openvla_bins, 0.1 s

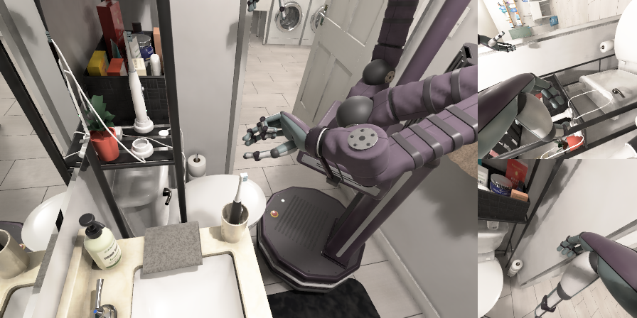R 100 -523 872, -10 72 69, -84 -43 33, 114, tips 15 -24 137, 21 109 141, 4 109 141, -13 110 136, -28 111 118. L 25 -28 586, -94 23 26, -3 69 -73, 38, tips 15 -15 140, 24 -68 141, 7 -69 140, -9 -32 70, -22 -32 63. Camera 1471, 10 -72 -69

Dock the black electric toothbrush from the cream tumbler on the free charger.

128 128 128 128 128 128 255 128 128 128 128 128 128 128 128 128 128 128 128 128 128 128 139 143 127 128 126 130 86 128 128 128 128 128 128 128 128 128 128 128 128 128 128 128
